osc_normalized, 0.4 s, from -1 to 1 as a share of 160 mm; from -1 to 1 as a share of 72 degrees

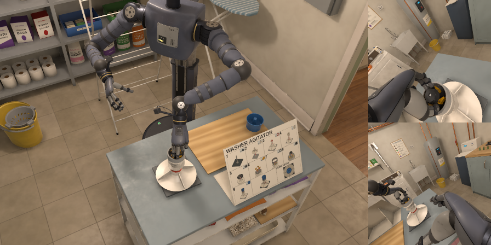R 503 -33 290, -12 88 -47, 99 13 0, 96, tips 15 -12 123, 21 106 124, 4 106 125, -13 107 122, -28 104 102. L 630 302 212, 0 -1 -100, -91 -42 1, 42, tips 15 -18 125, 24 -75 125, 6 -75 125, -10 -40 66, -21 -39 60. Base. Camera 1506 731 1455, -62 -28 -73, -43 90 2

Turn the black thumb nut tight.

[0.000, 0.000, 0.000, 0.000, 0.000, 0.000, -1.00, 0.000, 0.000, 0.000, 0.000, 0.000, 0.000, 0.000, 0.000, 0.000, 0.000, 0.000, 0.000, 0.000, 0.000, 0.000, 0.002, 0.003, -0.001, 0.004, 0.002, 0.694, 0.12, 0.000, -0.006, 0.000, 0.000, 0.000, 0.000, 0.000, 0.000, 0.000, 0.000, 0.000, 0.000, 0.000, 0.000, 0.000, 0.000, 0.000, 0.000]
